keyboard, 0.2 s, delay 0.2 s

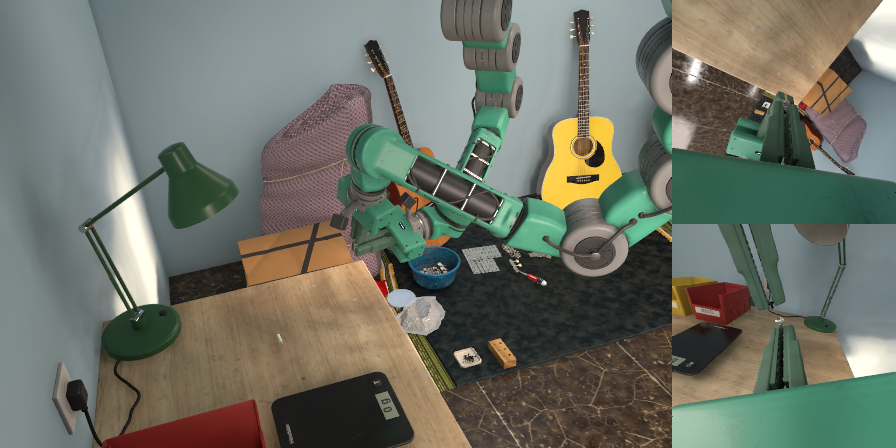R -29 667 1000, -89 -1 -45, -42 -37 83, 3. L -16 638 991, -18 93 33, -56 -37 74, 4. Base. Camera 1721, -5 52 86, 100 9 0

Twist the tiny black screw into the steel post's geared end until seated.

R> x3 L> a1 f2 w1 x4
